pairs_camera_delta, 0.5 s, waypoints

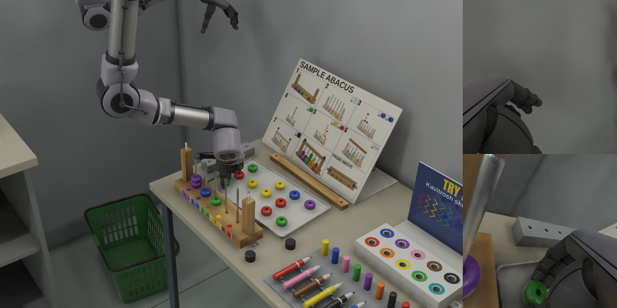R -20 79 1781, 0 83 56, 7 -55 83, 27, tips 15 25 124, 22 67 125, 5 67 125, -11 40 65, -27 38 58. L -42 -437 2070, 0 83 55, -93 20 -29, 96, tips 15 12 123, 26 -105 124, 5 -106 125, -16 -106 122, -40 -102 103. Base. Camera 1073, 0 -83 -55

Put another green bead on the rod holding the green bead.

R: position x=-3 y=-44 z=-56 grip=-15 thumb thumb_x=+1 thumb_y=+11 thumb_z=-3 index index_x=-1 index_y=-7 index_z=-2 middle middle_x=+0 middle_y=-5 middle_z=-2 ring ring_x=+0 ring_y=+0 ring_z=-6 little little_x=+0 little_y=+0 little_z=-4 | L: position x=+0 y=+0 z=+0 | base forward=+0 left=+0 turn_left=+0.0
